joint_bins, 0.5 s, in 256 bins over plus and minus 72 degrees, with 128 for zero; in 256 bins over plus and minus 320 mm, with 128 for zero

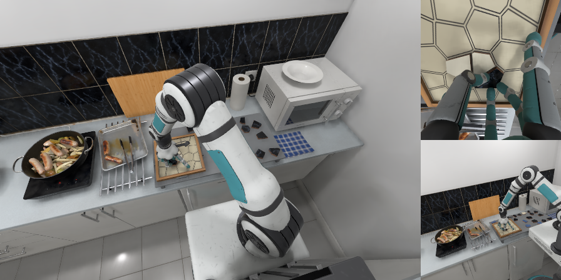R joints -31 41 107 0 32 -96, 497 262 96, 0 0 -100, -60 80 0, 21, tips 0 -17 147, 95 -31 143, 12 16 147, -11 15 147, -90 -30 145. Torso joints 861. Base. Camera 14 171 898, 57 -14 -81, -24 -97 0

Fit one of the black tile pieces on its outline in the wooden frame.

128 127 128 128 129 128 101 128 116 129 132 126 125 135 138 129 121 138 129 121 126 124 128 128 128 128
